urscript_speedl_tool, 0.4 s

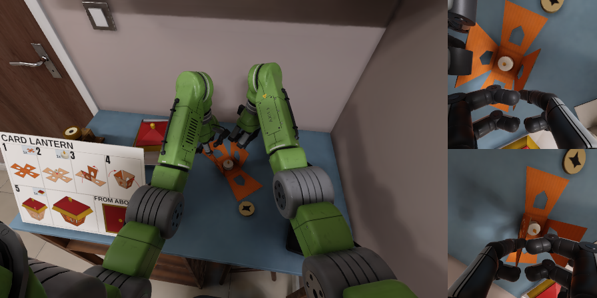R 68 575 506, -17 99 -4, -65 -14 -74, 0, tips 0 0 146, 18 11 108, -18 11 108, -18 -11 108. L -45 576 472, 12 99 -1, -58 6 -81, 0, tips 0 0 147, 18 -11 108, -18 -11 108, -18 11 108. Base. Camera 1471, 0 77 64, 100 0 0

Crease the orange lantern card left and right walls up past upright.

speedl(in_tool([-0.017, 0.072, 0.021, -0.50, -0.21, 0.01]), a=5) # right
rq_move(255) # right
set_thumb([0.000, 0.004, 0.000]) # right
set_index([0.000, 0.000, 0.000]) # right
set_middle([0.000, 0.000, 0.000]) # right
set_ring([0.000, 0.000, 0.000]) # right
speedl(in_tool([0.001, -0.001, 0.000, 0.00, 0.00, 0.00]), a=5) # left
rq_move(255) # left
set_thumb([0.000, 0.000, 0.000]) # left
set_index([0.000, 0.000, 0.000]) # left
set_middle([0.000, 0.000, 0.000]) # left
set_ring([0.000, 0.000, 0.000]) # left
set_base([0.000, 0.000, 0.000])
